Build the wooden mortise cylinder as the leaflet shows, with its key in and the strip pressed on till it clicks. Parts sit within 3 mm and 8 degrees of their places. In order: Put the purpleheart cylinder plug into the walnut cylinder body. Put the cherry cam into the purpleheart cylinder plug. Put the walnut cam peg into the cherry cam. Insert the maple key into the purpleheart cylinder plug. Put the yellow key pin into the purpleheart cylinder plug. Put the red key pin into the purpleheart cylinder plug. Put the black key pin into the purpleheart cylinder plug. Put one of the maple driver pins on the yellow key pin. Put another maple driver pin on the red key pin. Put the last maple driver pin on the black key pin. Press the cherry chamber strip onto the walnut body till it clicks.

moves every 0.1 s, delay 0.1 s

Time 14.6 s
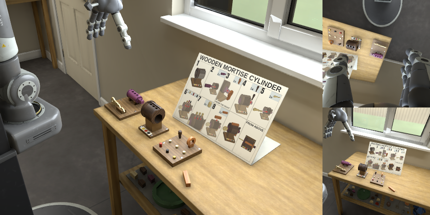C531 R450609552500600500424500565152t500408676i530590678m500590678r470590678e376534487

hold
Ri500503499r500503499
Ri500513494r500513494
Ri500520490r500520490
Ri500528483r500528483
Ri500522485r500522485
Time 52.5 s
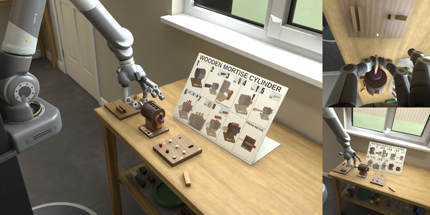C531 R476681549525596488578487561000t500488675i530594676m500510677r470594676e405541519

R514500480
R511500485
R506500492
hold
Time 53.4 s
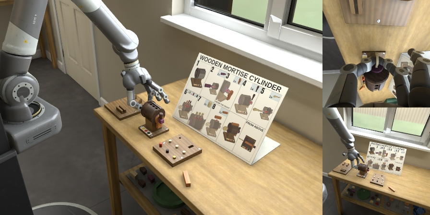C531 R481681542525596487578487561002t500487675i530594676m500512678r470594676e407541518

Rt500497499m500503499
Rt500493500i500509496m500506499r500509496
Rt500493501i500519490m500507500r500519490
Rt500495501i500520489m500505501
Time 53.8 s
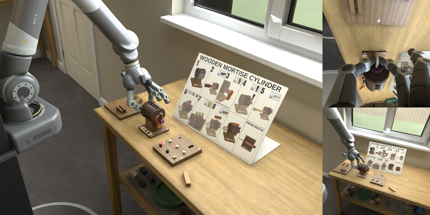C531 R482681542525596487579488561008t500484675i530596675m500515677r470596675e407541518

R499500501i500517488r500516489
R497500504i500512490r500513490
R494500508i500509493r500511492
R491500514i500506495
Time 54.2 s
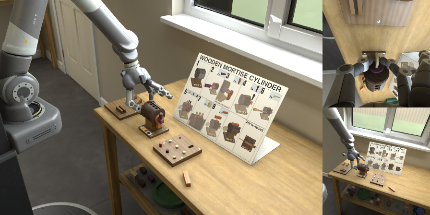C531 R481681543525596487579487561018t500479676i530620661m500520678r470619661e406541518

R489500517r500503498
R490499515t500499500i500501499r500501499
R492499510t500504500m500495500
R496500505m500494500
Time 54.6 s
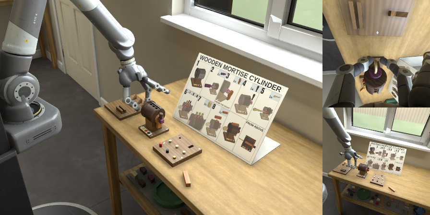C531 R476681550525596487578487561018t500479676i530624657m500520678r470624658e404541520

hold
Rt500504500m500494499
R500500500t500504500m500494499
Rt500504500m500495500
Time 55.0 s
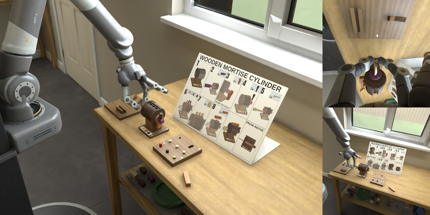C531 R476681550525596487578487561006t500484676i530624657m500513678r470623659e404541520

R501500500t500504500m500496500
R503500497t500504500m500496500
R505500493t500504500
R505500492t500502499m500496498
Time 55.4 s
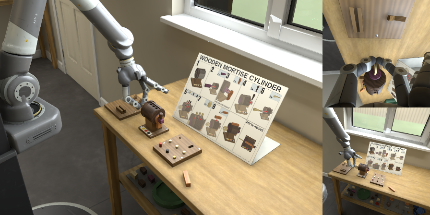C531 R476681550525596487578488561000t500487676i530624657m500509678r470623659e405541520

R505500493t500505498i500493506m500491496r500496503
R505500493t500514493m500477488r500495504
Rt500524487i500492506m500463477r500494505
Rt500528484i500492506m500458472r500496503
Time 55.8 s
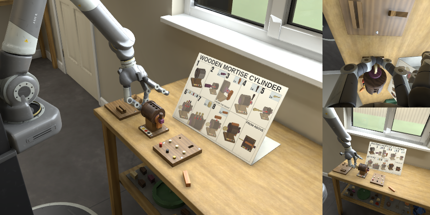C531 R477681548525596488578487561000t500488675i530620661m500508678r470617664e405541519

Ri500492506r500496503
Ri500492505r500496503
R502500497i500492505m500462473r500497502
R500500500i500492505
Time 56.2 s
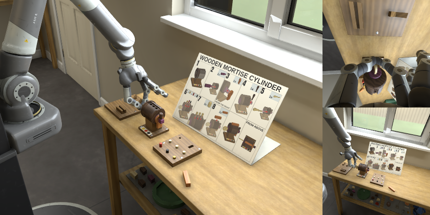C531 R477681549525596488578487561000t500490675i530609669m500505677r470610669e405541519

R500500501i500492505m500461473
R500500500i500492505r500499501
Ri500493503r500498501
Rr500499500
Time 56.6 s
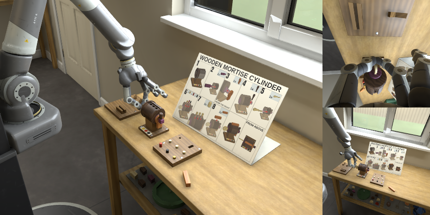C531 R477681549525596487579487561000t500490675i530600674m500506677r470609670e405541520

Rt500521489i500498500m500466479r500501499
Rt500511497i500505498m500478488r500506496
Rt500481509i500515492m500513506r500514490
Rt500444509i500520488m500550508r500520485
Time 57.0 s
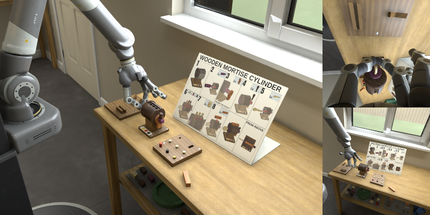C531 R477681549525596487579487561000t500488676i530600674m500506677r470605672e405541520

Rt500429502i500522484m500580502r500517487
Rt500437494r500510492
Rt500462492m500542492r500505496
Rt500479493r500504496
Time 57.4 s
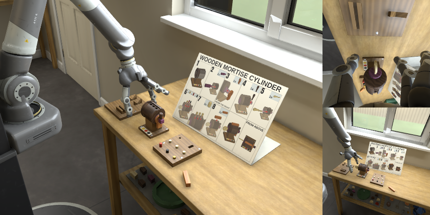C531 R477681549525596487579487561123t500428683i530621660m500574684r470621660e405541520

Rm500507497r500503497
Rt500499498m500498499
Rt500509499m500489500
Rt500510499m500489499
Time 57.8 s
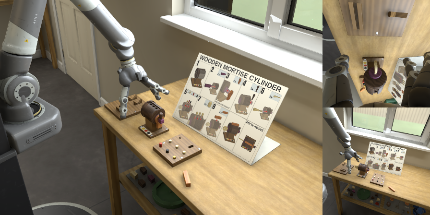C531 R477681549525596487578488561152t500411677i530624657m500587679r470621660e405541520

Rt500510499m500490499
Rt500508499m500490499
Rt500507500m500488500
Rt500506500m500488500
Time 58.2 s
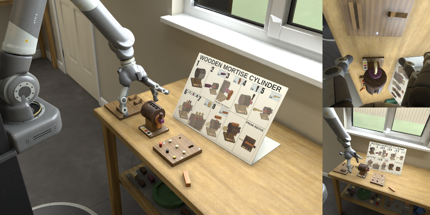C531 R477681549525596487578488561129t500422676i530624657m500574678r470621660e405541520

Rt500507500m500488500
Rt500507499m500488500
Rt500508499m500488500
Rt500508500m500488500
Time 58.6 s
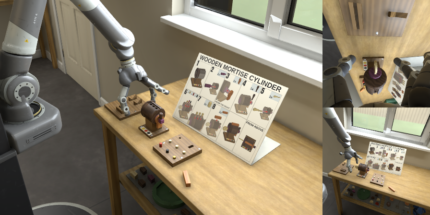C531 R477681549525596487578487561106t500430676i530624657m500559678r470621660e405541520

Rt500509500m500488496
Rt500509500m500488490
Rt500510500m500487483
Rt500510500m500488486
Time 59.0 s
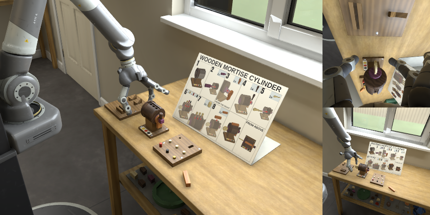C531 R477681549525596487578487561077t500440676i530624657m500541671r470621660e405541520

Rt500510500m500489492
Rt500511493m500490498
Rt500512488m500487499
Rt500512484m500488500
